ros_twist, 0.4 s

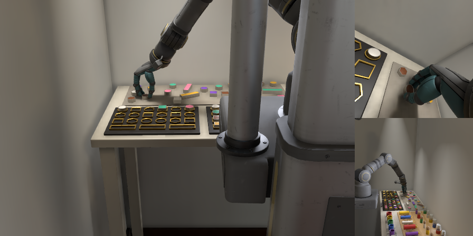R 446 409 22, 1 0 -100, 46 89 0, 22, tips 13 23 105, 18 57 106, 3 57 105. Base. Camera -618 224 430, 91 7 -42, 7 -100 -2

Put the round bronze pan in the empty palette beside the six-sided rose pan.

twist: {linear: {x: 0.000, y: 0.000, z: 0.000}, angular: {x: 0.00, y: 0.00, z: 0.00}}
gripper: {position: 0.004}
thumb: {thumb_x: 0.000, thumb_y: 0.011, thumb_z: -0.003}
index: {index_x: 0.000, index_y: -0.011, index_z: -0.002}
middle: {middle_x: 0.000, middle_y: -0.007, middle_z: -0.001}
cmd_vel: {linear: {x: 0.000, y: 0.000}, angular: {z: 0.000}}
